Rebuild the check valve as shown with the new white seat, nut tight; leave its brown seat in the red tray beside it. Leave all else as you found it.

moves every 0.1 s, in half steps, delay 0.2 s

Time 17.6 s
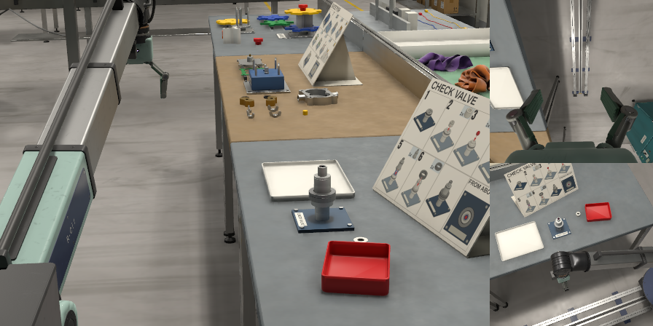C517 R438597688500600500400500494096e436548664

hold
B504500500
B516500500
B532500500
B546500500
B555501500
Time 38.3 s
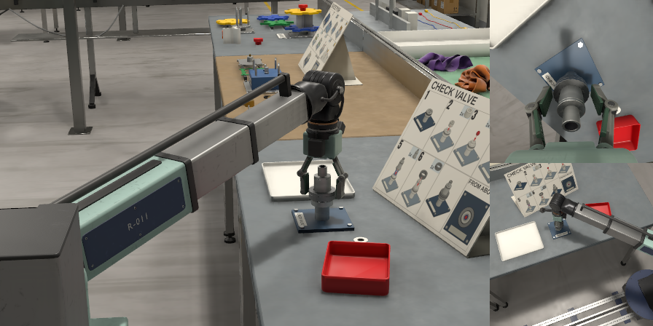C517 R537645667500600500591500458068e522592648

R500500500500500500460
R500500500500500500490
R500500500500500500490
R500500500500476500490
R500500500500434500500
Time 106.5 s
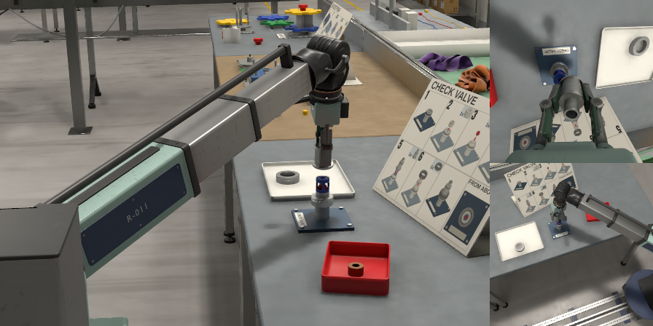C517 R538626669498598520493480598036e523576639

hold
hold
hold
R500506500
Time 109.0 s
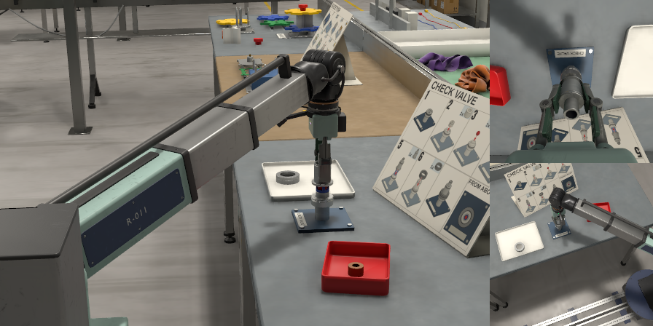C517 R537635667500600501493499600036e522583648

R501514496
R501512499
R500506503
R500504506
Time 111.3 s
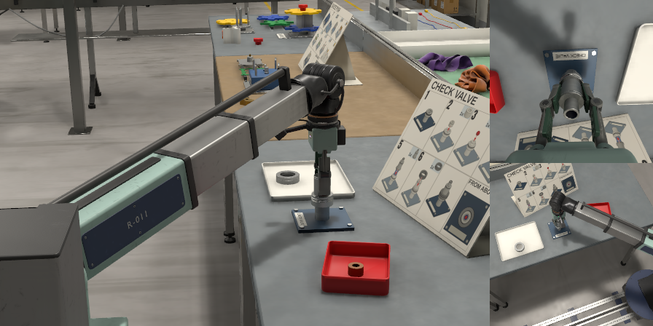C517 R537642667500600500493500600036e522589648

R500500500500500500500
hold
hold
hold
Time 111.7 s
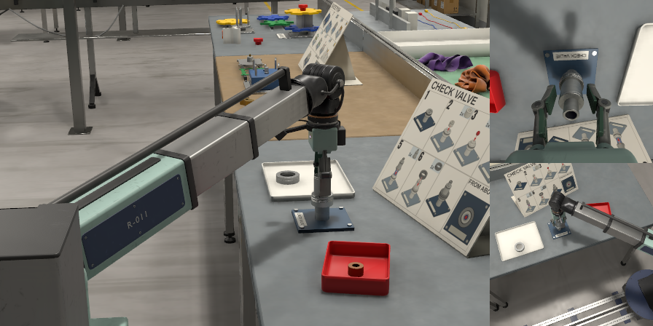C517 R537642667500600499493501600054e522589648

hold
R500484500
R500464500
R500430500
R499404504500500500518
R496400523500496500500
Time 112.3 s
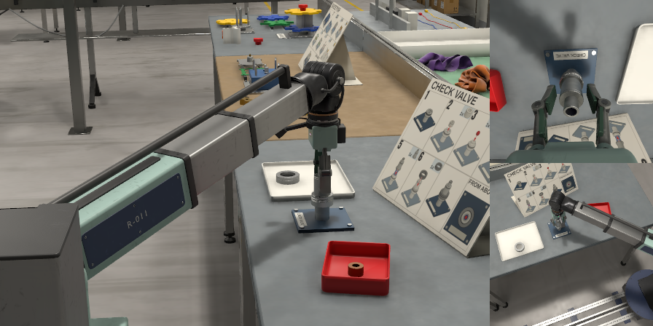C517 R537640667500600499493501600054e522587648

R489412549500492500500
R480454579500482500500
R476496602500472500500
R471530616500466500500
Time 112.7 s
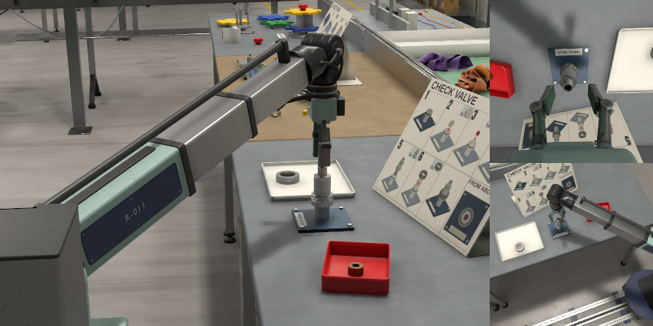C517 R536624670500600500491500600067e522574651

R470546623500464500500
R470552626501466501500
R472552625501466501500
R470554626501466501500
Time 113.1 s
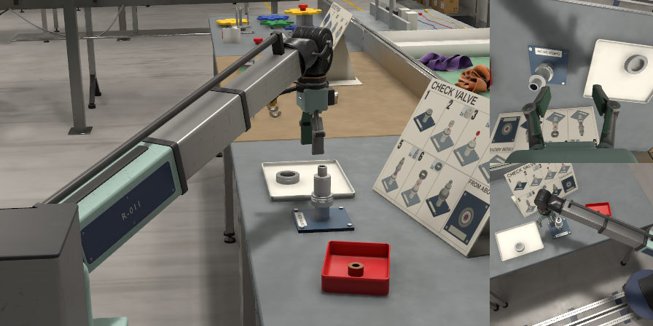C517 R532626688500600499474501597072e519575668

R470554623500466500500
R469554622501464499500
R471552619501464499500
R472550609501466501500
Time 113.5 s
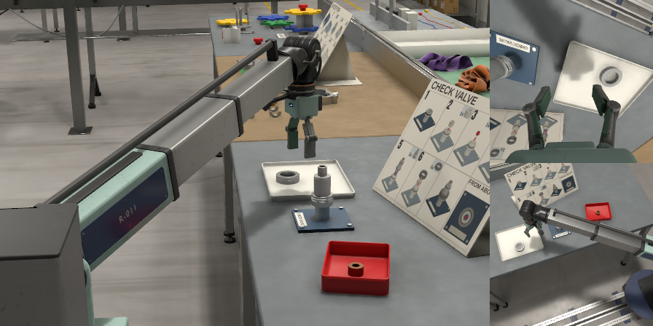C517 R527635709500600499456500590072e516582687

R477550598501472501500
R483546573
R487538550
R493526526
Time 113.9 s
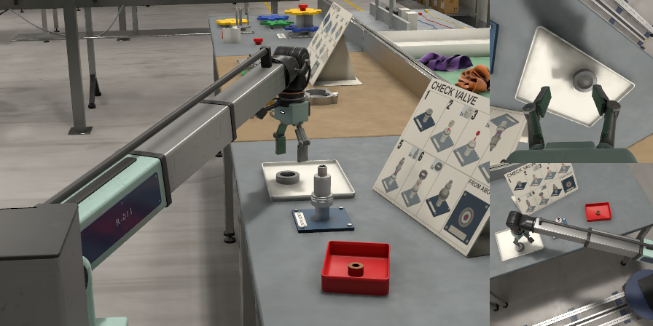C517 R523643727500600500440500580072e512590705

hold
R499504504
hold
hold
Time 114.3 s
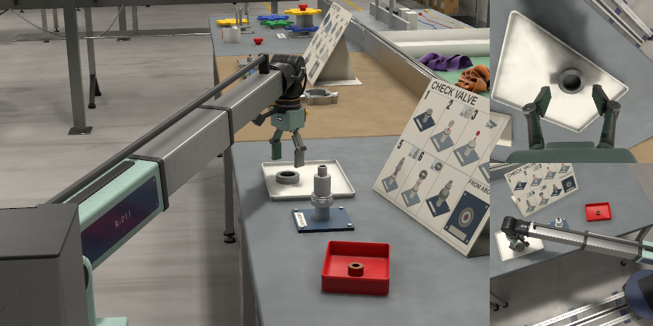C517 R521649734500600500437500578072e511594711

R500500500
R500502500
R500512500
R500524500
R500540500
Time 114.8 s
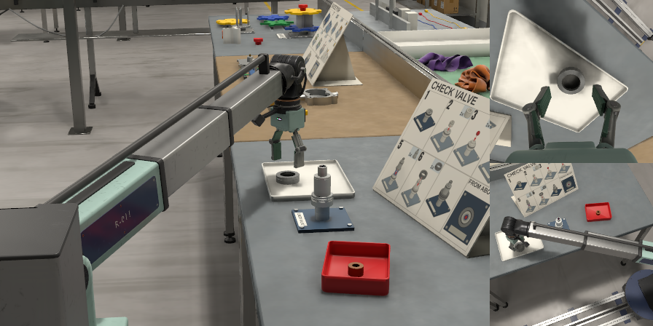C517 R521649734500600500437500578072e511594711

R500548500
R500546500
R500536500
R500520500
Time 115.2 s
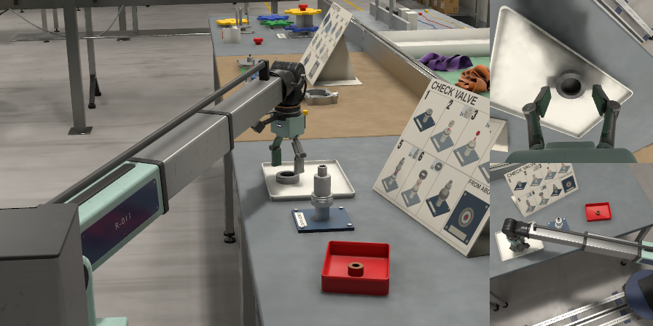C517 R521654734500600500437500578072e511599711

hold
hold
hold
R500500500500500500460
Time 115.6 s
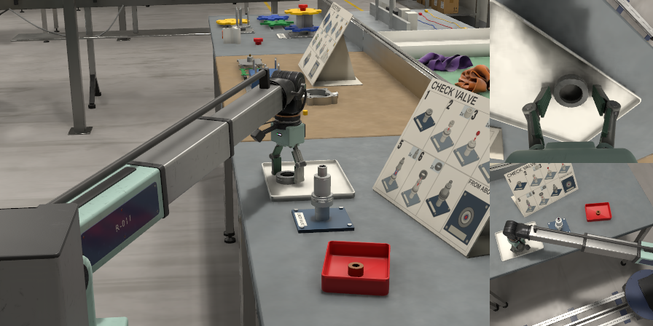C517 R521658734500600500437500578072e511603711

R500500500500500500460
R500500500500500500460
R500500500500500500460
R500498500500498500490
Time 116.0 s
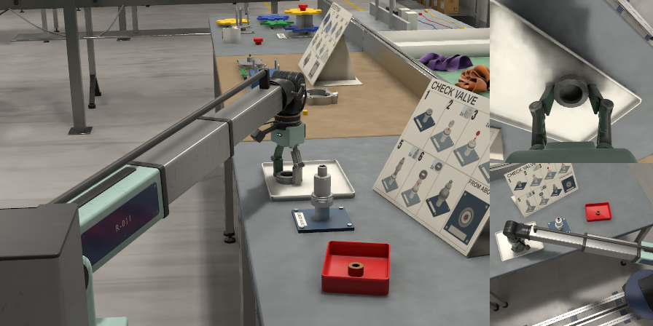C517 R521658734500600500437500578057e511603711

R500484500499494499490
R501462496500488497490
R505428483500480497500
R508406464500472497500
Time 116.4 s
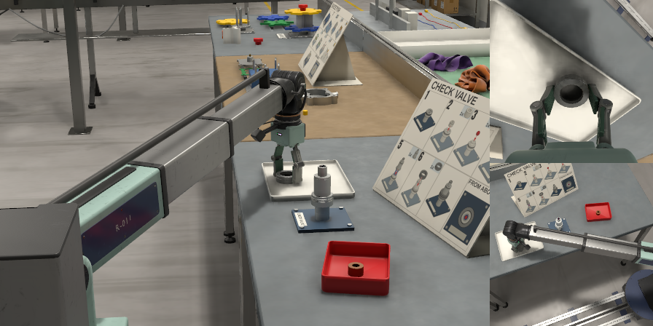C517 R521658734500600500436500577057e511603711

R514408443498464496500
R517424424498458496500
R522438404497454495500
R526442387498454496500
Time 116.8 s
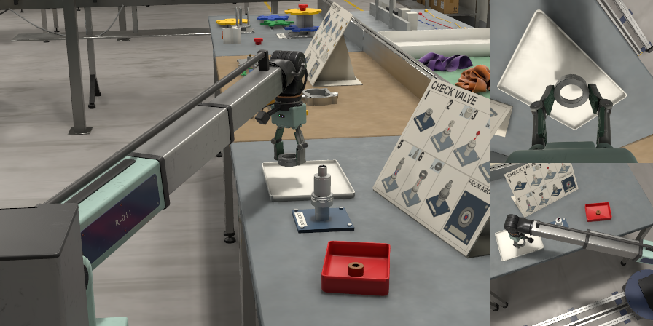C517 R523644728502600500424502565057e511591707

R530442374498454496500
R530442368498454496500
R530442368497454495500
R530444368497454495500
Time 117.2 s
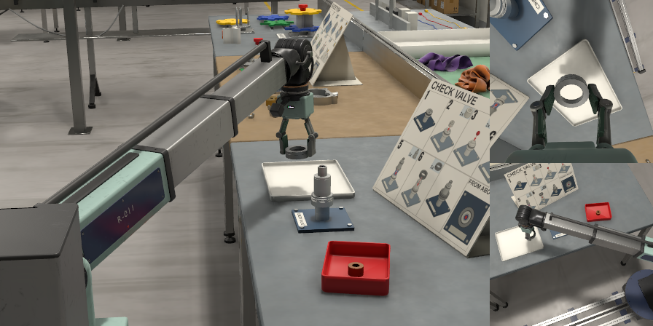C517 R527634709505600500410504543057e512583690

R531444369497454495500
R530446371497454495500
R527456382498452493500
R524474398498452493500
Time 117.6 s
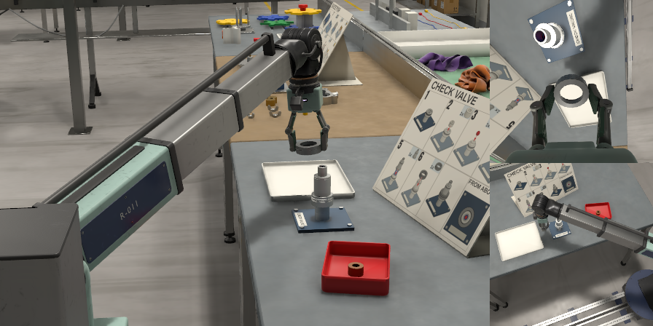C517 R532625688507600500402507518057e514575669

R520516418497452495500
R515552435498456496500
R510570458498464496500
R506564478498474496500
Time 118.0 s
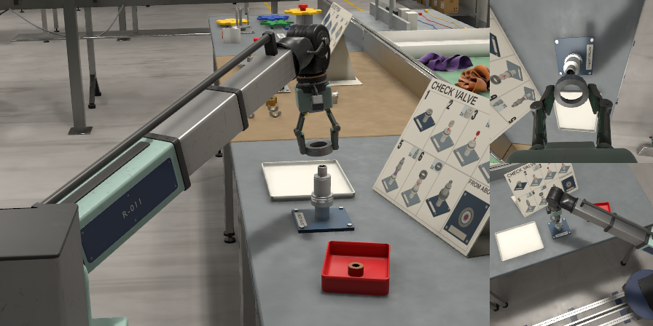C517 R536622671510599502401511490057e516571652

R501542493
hold
R500506500500498500500
hold
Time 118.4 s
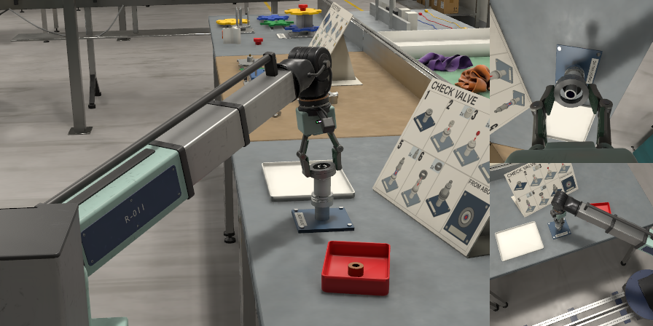C517 R537632667512599503404512476057e516581646

R500500500
hold
R500504500
R500510500
R500516500
R500514500
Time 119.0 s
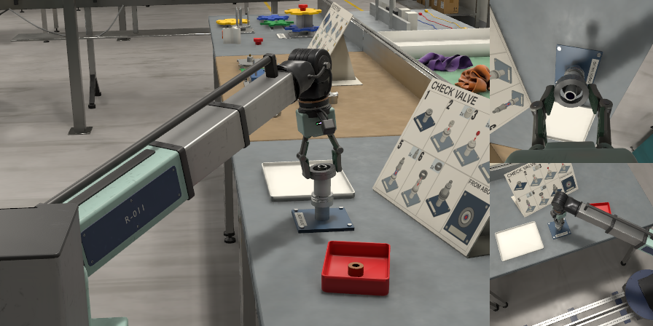C517 R537633667512599503404512476057e516582646

R500510500
R503504500
R503502500500500503500
R503502500498500509500
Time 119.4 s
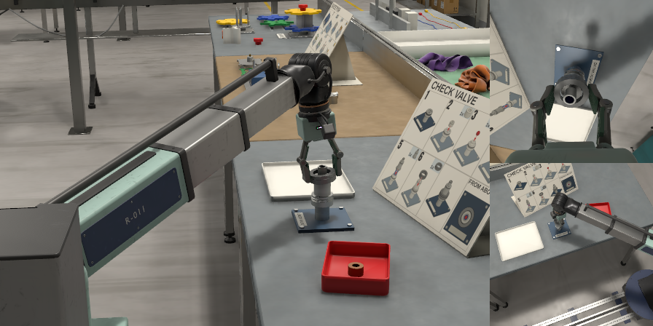C517 R537635667512599503404512476057e516584646

R500502500497500516500
R500504500495500520500
R500504500495500517500
R500502500498500511500
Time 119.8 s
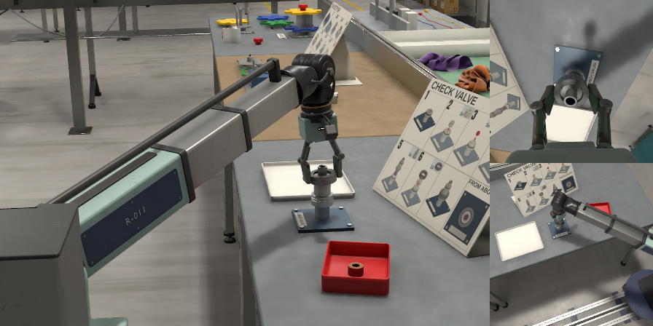C517 R537636667508600502403508476057e518584647

hold
hold
hold
R500512500
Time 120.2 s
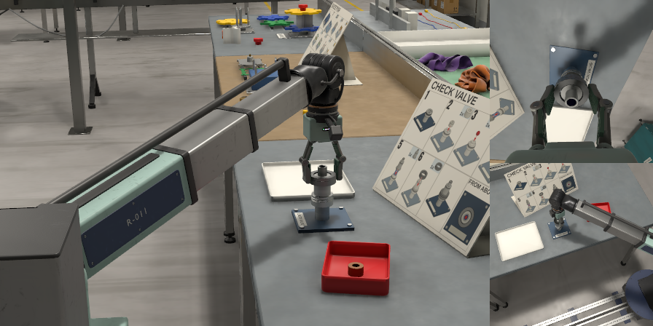C517 R537636667500600500403500476057e522584648

R500524500
R500536500
R500538500
R500534500
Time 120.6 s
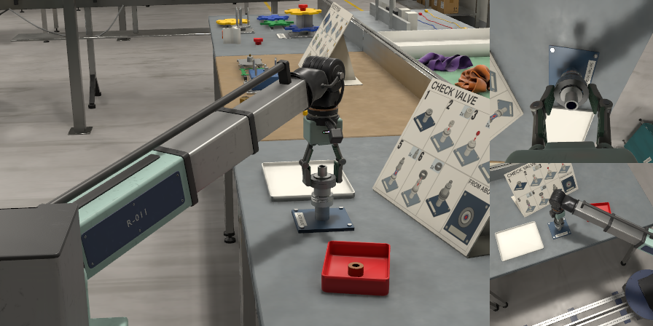C517 R537639667500600500403500476057e522586648

R500526500500506500500
R500514500500542500500
R500506500500584500500
R500502500500616500500
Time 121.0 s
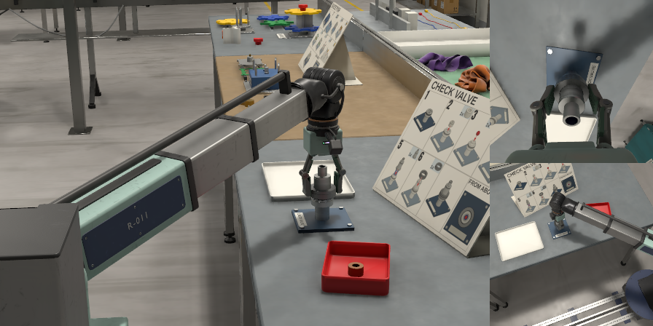C517 R537644667500600500403500477057e522591648

R500502500500628500500
R500502500500632500500
R500502500500634500500
R500502500500636500500
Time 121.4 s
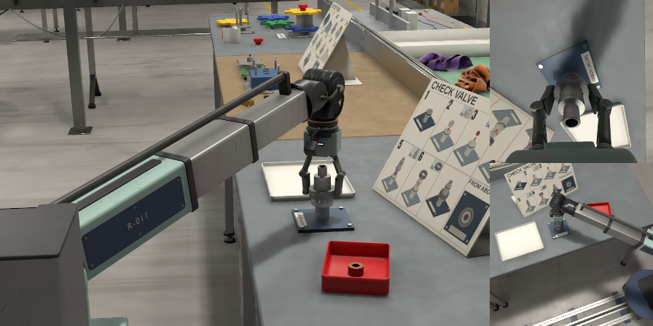C517 R537644667500600500408500538057e522591648

R500502500500636500500
R500502500500634500500
R500502500500634500500
R500502500500634500500
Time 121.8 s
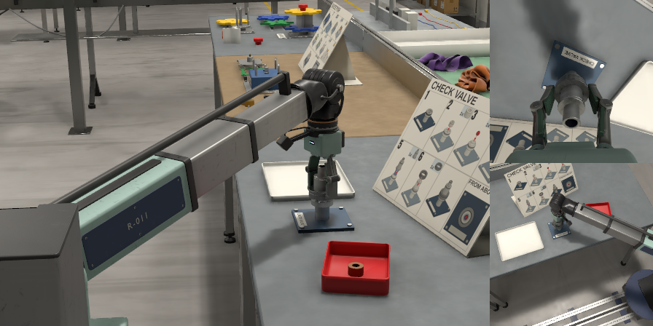C517 R537644667500600500460500592057e522591648

R500502500500634500500
R500502500500634500500
R500502500500636500500
R500502500500636500500
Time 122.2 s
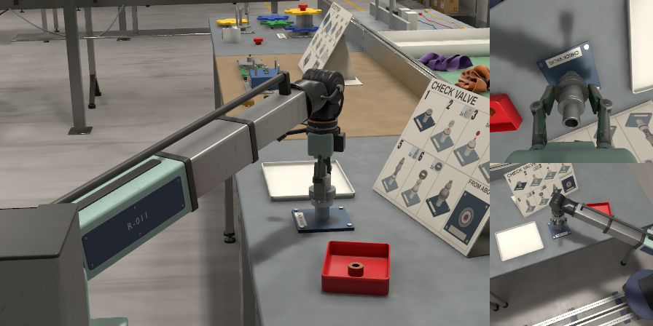C517 R537645667500600500534500594057e522592648

R500502500500636500500
R500502500500634500500
R500502500500634500500
R500502500500634500500
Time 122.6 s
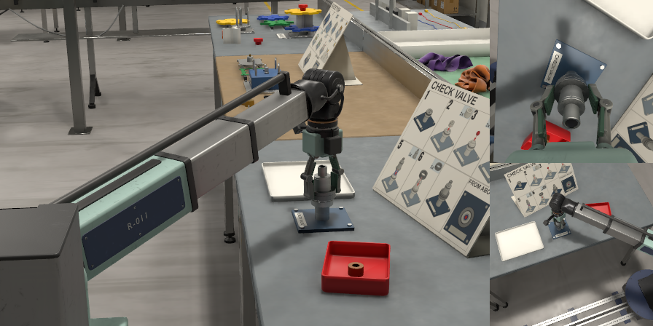C517 R537645667500600500590500544057e522592648

R500502500500628500500
R500502500500592500500
R500502500500552500500
hold
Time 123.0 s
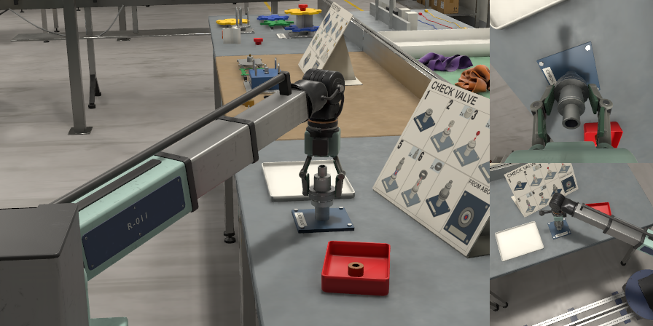C517 R537645667500600500596500472057e522592648

hold
hold
hold
R500502500500498500510
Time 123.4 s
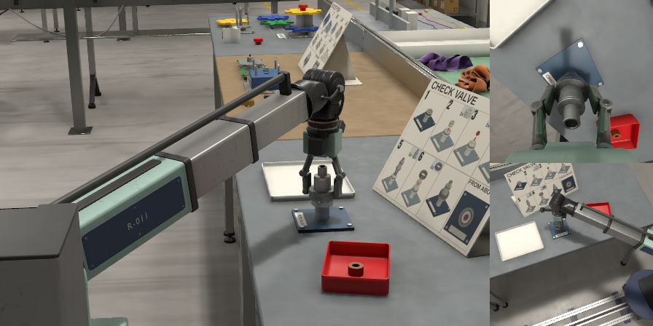C517 R537645667500600500591500458057e522592648

hold
hold
hold
R500500500500476500500
R500500500500432500500
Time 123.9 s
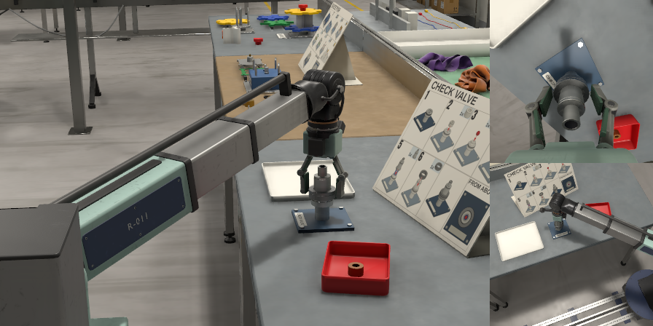C517 R537645667500600500591500458067e522592648

R500500500500390500500
R500500500500364500500
R500500500500356500500
R500500500500354500500
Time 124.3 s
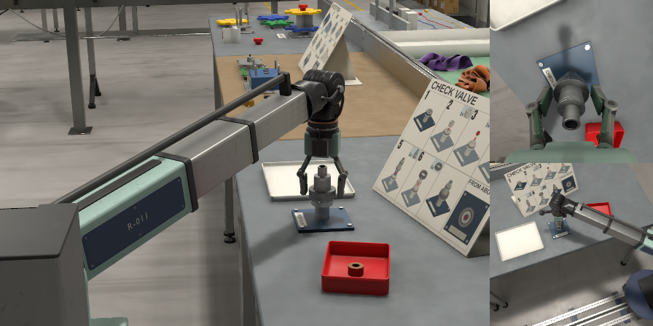C517 R537645667500600499599500486067e522592648

R500500500500354500500
R500500500500354500500
R500498500500354500500
R500498500500352500500
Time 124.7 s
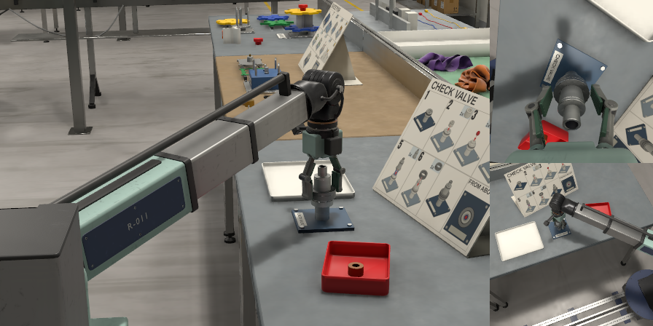C517 R537645667500600500578500563067e522592648

R500500500500352500500
R500500500500352500500
R500500500500354500500
R500500500500354500500
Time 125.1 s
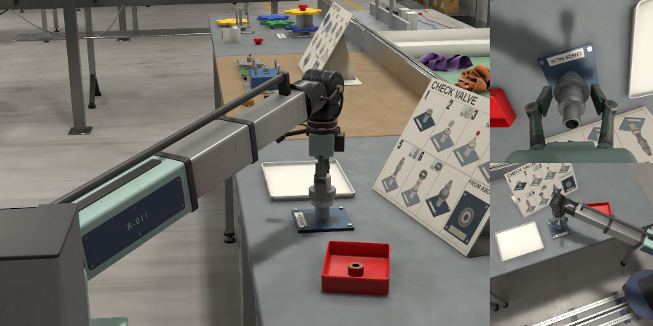C517 R537645667501600500505500600067e522592648

R500500500500354500500
R500500500500354500500
R500500500500354500500
R500500500499352499500
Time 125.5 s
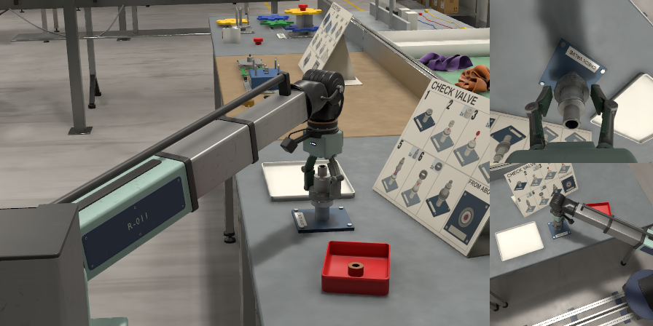C517 R537645667500600501430500571067e522592647

R500500500499352499500
R500500500499352499500
R500500500500354500500
R500500500500354500500
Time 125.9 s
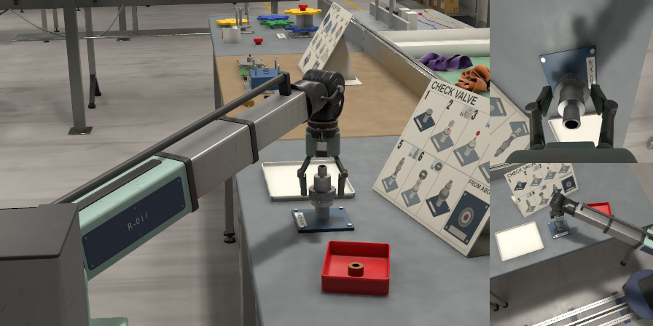C517 R537645667500600500400500496067e522592648

R500500500500354500500
R500500500500354500500
R500500500500354500500
R500500500500352500500
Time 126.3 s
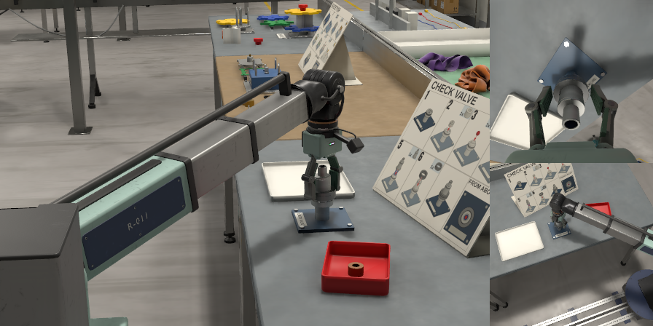C517 R537645667500600500436500423067e522592648

R500498500500352500500
R500498500500352500500
R500500500500378500500
R500500500500422500500
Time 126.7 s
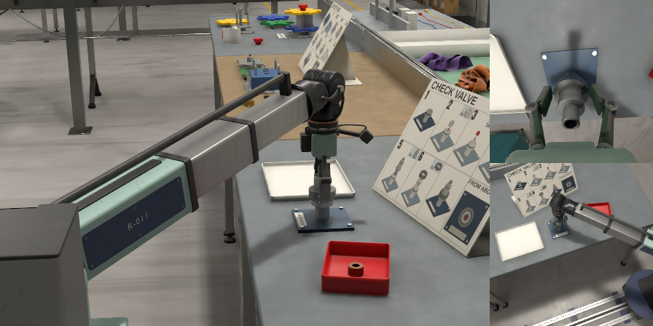C517 R537645667500600500514500401067e522592648

hold
hold
hold
hold
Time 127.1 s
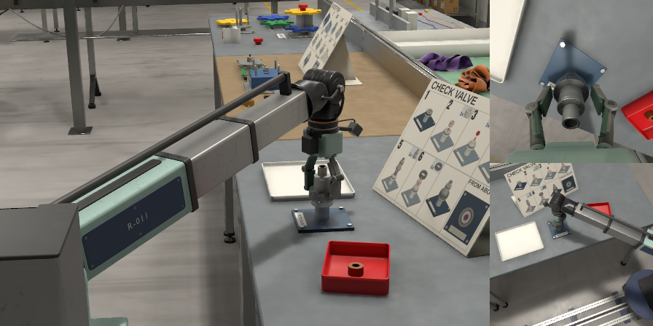C517 R537645667500600500563500422067e522592648

R500500500500500500460
R500500500500500500460
R500500500500500500460
R500500500500502500460
R500500500500502500490
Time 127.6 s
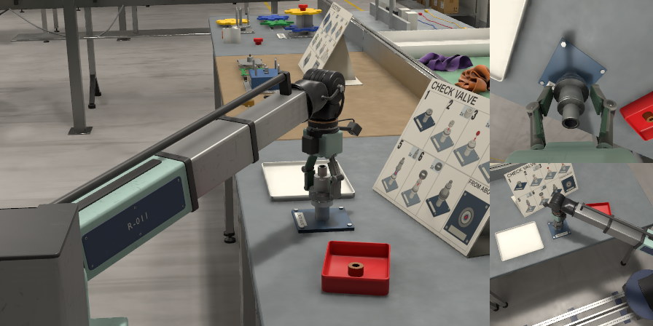C517 R537645667500600500564500423059e522592648

R500500500500500500490
R500500500500508500490
R500500500500544500500
R500500500500588500500
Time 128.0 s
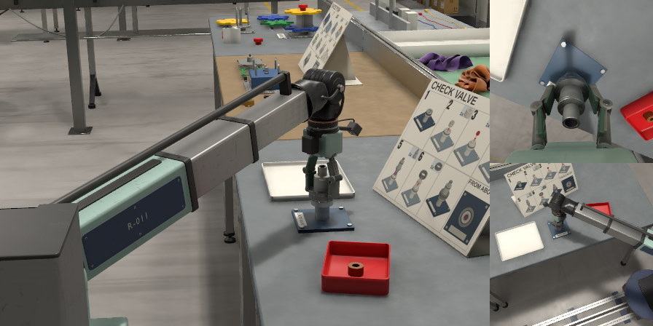C517 R537645667500600500563500423057e522591648

R500500500500622500500
R500500500500636500500
R500500500500640500500
R500500500500642500500
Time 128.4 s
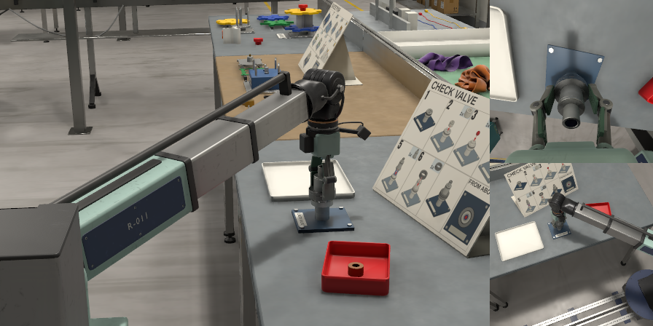C517 R537645667500600500521500402057e522592648

R500500500500642500500
R500500500500642500500
R500500500500642500500
R500500500500642500500
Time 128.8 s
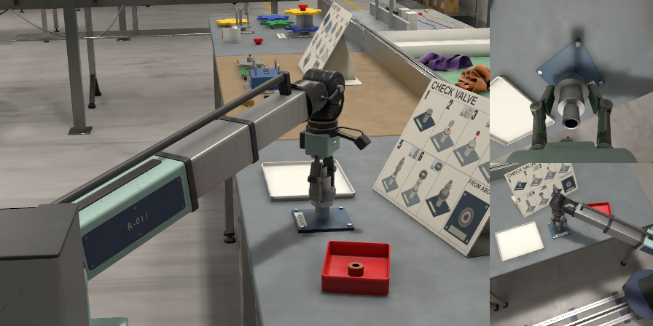C517 R537645667500600500444500417057e522592648

R500500500500642500500
R500500500500642500500
R500500500500642500500
R500500500500642500500
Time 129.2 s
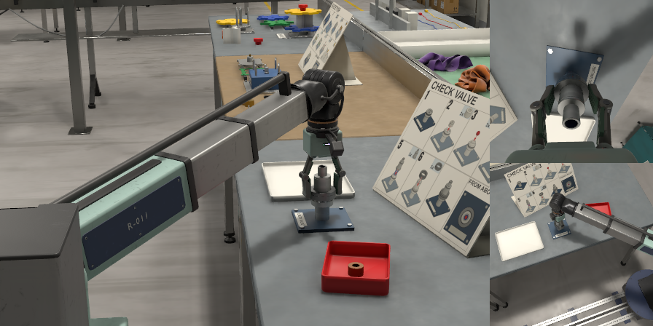C517 R537645667500600500401500483057e522592648

R500500500500642500500
R500500500500642500500
R500500500500642500500
R500500500500642500500
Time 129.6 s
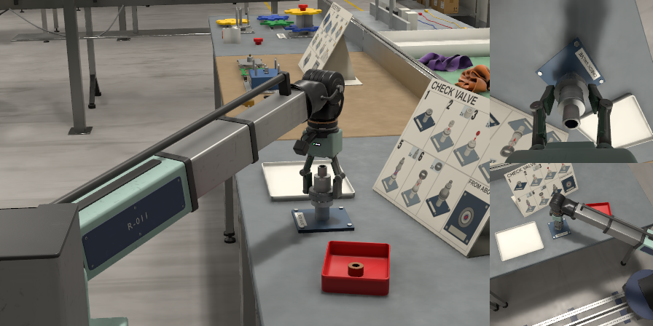C517 R537645667500600500419500559057e522592648

R500500500500642500500
R500500500500642500500
R500500500500642500500
R500500500500642500500
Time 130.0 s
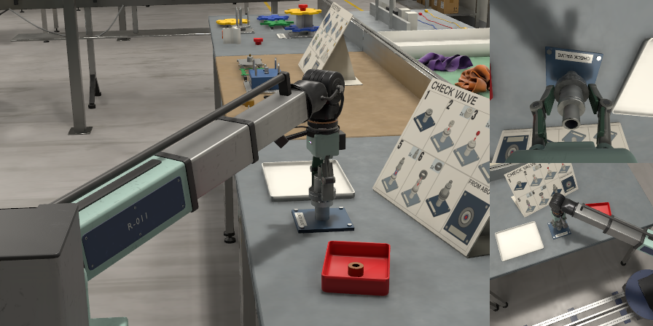C517 R537645667500600500487500599057e522592648

R500500500500642500500
R500500500500642500500
R500500500500644500500
R500500500500644500500
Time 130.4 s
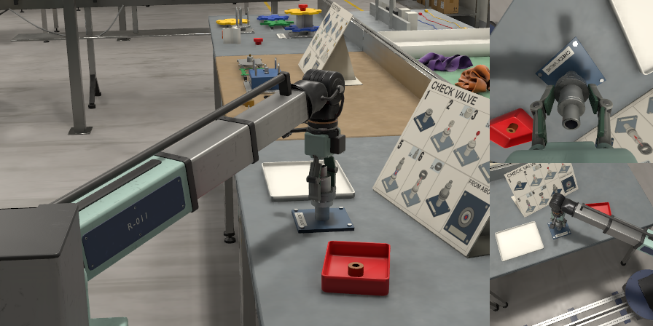C517 R537645667500600500562500578057e522592648

R500500500500642500500
R500500500500638500500
R500500500500618500500
R500500500500592500510
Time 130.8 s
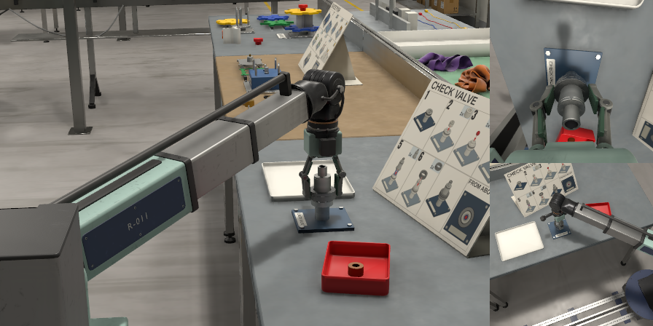C517 R537645667500600500600500509057e522592648

R500500500500558500500
hold
hold
hold
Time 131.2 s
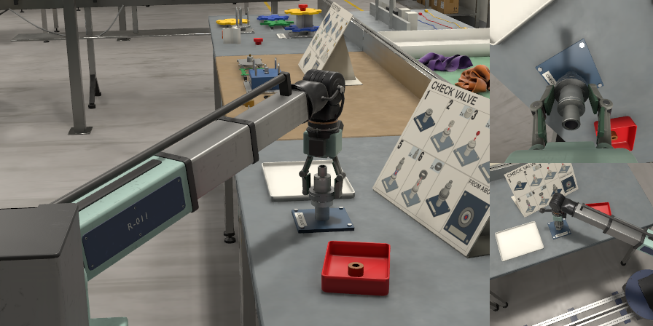C517 R537645667500600500592500460062e522592648

hold
R500500500500454500500
R500500500500408500500
R500500500500370500500
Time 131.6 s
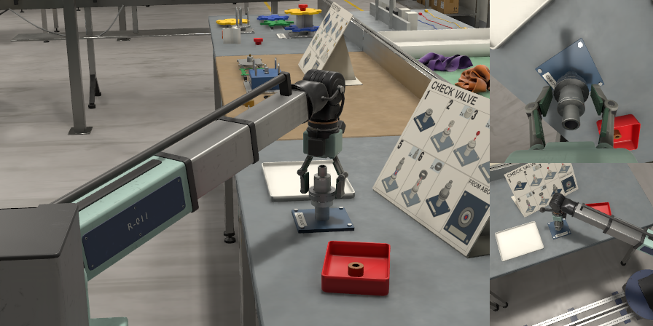C517 R537645667500600500591500458068e522592648

R500500500500358500500
R500500500500354500500
R500500500500354500500
R500500500500352500500
